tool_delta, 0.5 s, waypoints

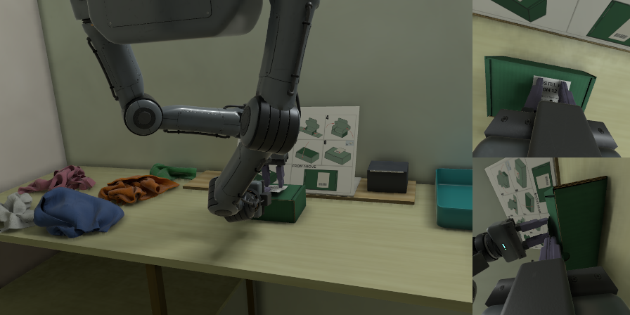R 51 438 1218, 37 15 92, -6 99 -14, 0. L 85 437 1296, 7 98 20, 93 1 -36, 34. Base. Camera 525, -2 26 97, 100 8 0

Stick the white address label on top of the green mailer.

R500500500500500500501 L499500506500500500501 B500500500
